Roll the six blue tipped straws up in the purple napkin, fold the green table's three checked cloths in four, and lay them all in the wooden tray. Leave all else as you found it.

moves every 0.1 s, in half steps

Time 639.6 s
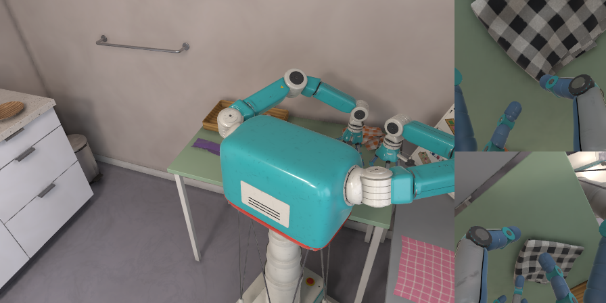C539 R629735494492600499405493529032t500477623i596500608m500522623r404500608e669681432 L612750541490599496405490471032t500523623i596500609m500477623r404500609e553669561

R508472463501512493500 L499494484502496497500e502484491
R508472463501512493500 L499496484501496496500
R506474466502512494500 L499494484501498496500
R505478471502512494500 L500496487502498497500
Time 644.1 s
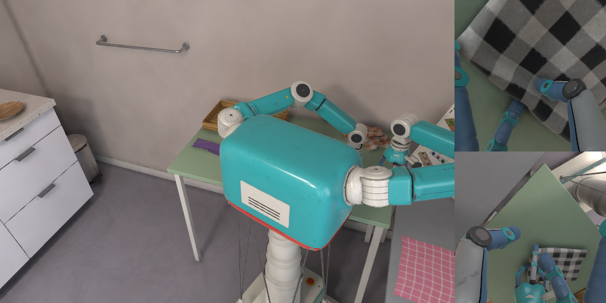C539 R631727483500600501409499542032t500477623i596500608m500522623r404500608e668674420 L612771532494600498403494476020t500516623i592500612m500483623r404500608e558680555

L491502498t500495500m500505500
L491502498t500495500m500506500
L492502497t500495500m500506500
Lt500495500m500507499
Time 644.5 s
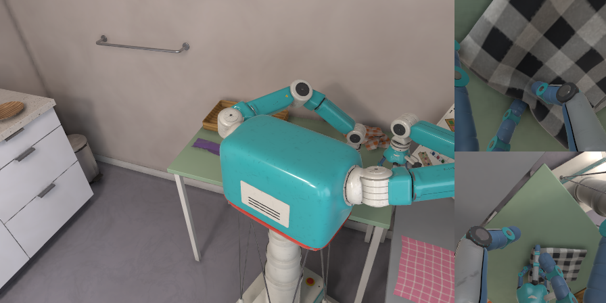C539 R631727483500600501409499542032t500477623i596500608m500522623r404500608e668674420 L611771531494600498403494476011t500511624i592500612m500486624r404500608e557679556

L496502499t500494500m500508499
Lt500499499m500506498
Lt500487492i503500497m500521487r501500501
Lt500475482i501500499m500537470r502500502
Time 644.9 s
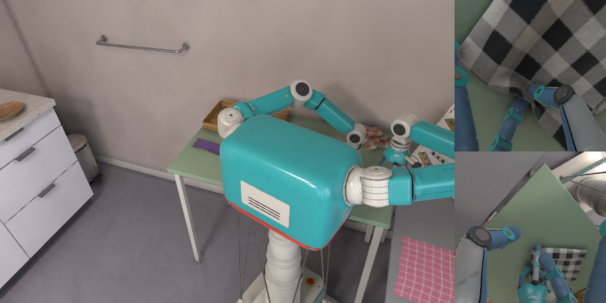C539 R631727483500600501409499542032t500477623i596500608m500522623r404500608e668674420 L611771531494600498403494476002t500506622i592500612m500490623r405500609e557679556

L498500499t500469472i498500501m500543454r504500504
Lt500471474i496500503m500542455r505500504
Lt500472475i497500503r505500504
Li498500501r505500504
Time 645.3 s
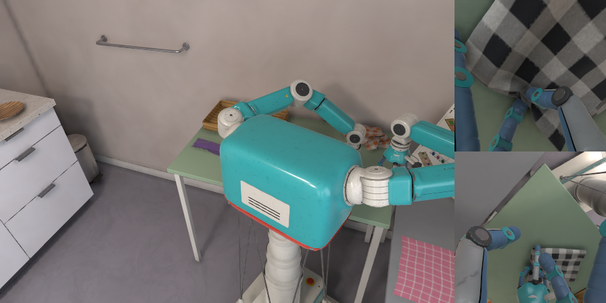C539 R631727483500600501409499542032t500477623i596500608m500522623r404500608e668674420 L611771531494600498403494476000t500503621i586500617m500490623r410500613e557679556

L498500499t500473475r506500504
Li497500501
Li495500503r506500504
L498494499i494500503r506500503
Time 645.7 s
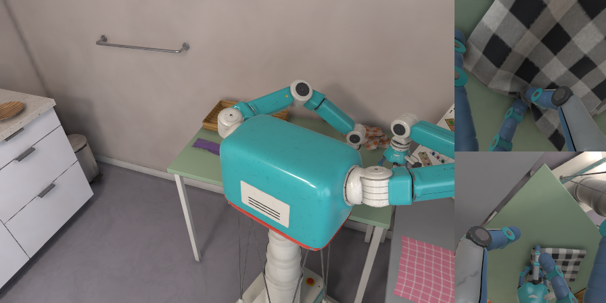C539 R631727483500600501409499542032t500477623i596500608m500522623r404500608e668674420 L611771531494600498403494476000t500503621i582500619m500490623r416500618e557679556

L498490499i494500503r506500503
L497482500r506500503
L496474499i496500502r505500503
L495468496
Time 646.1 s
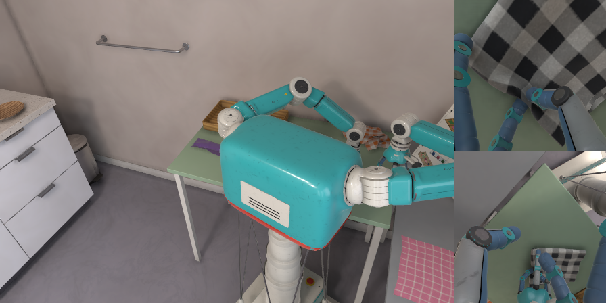C539 R631727483500600501409499542032t500477623i596500608m500522623r404500608e668674420 L610767531494600498403494476000t500503621i577500621m500490623r423500621e556676557

L492464497
L491460498500502503500
L490460497
L486462495500504503500
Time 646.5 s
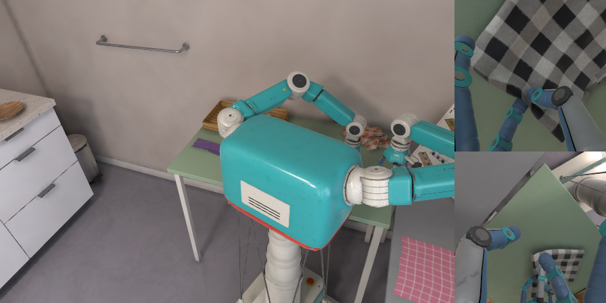C539 R631727483500600501409499542032t500477623i596500608m500522623r404500608e668674420 L608760531493600498403493477000t500503621i575500622m500490623r424500622e555671558

L486464495499504504500e492470501
L485464493499504504500
L484462495499504504500
L481464495498506506500
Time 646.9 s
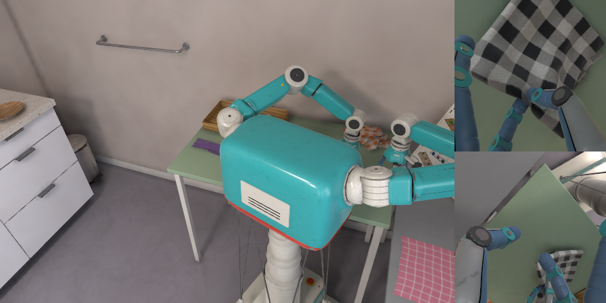C539 R631727483500600501409499542032t500477623i596500608m500522623r404500608e668674420 L605753530490599498403490480000t500503621i575500622m500490623r424500622e553665559

L481464495498506506500
L481464492499504504500
L481466492499504504500
L479466494501506506500
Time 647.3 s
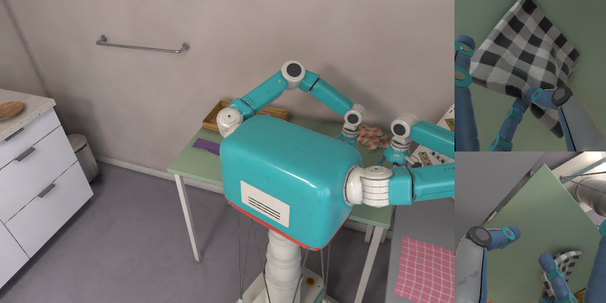C539 R631727483500600501409499542032t500477623i596500608m500522623r404500608e668674420 L600745529486599498402486484000t500503621i575500622m500490623r424500622e551660561

L479466494501506506500
L478466493499506504500
L479466494499506504500
L479466494499506504500e488474499
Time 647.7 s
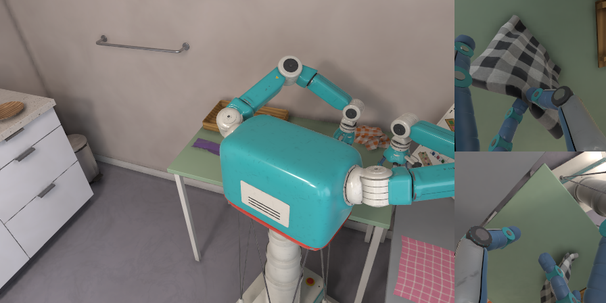C539 R631727483500600501409499542032t500477623i596500608m500522623r404500608e668674420 L596738528482598498402482489000t500503621i575500622m500490623r424500622e548656562

L481466495499504504500
L482466497499504504500
L483464499499506504500
L486464502499506504500
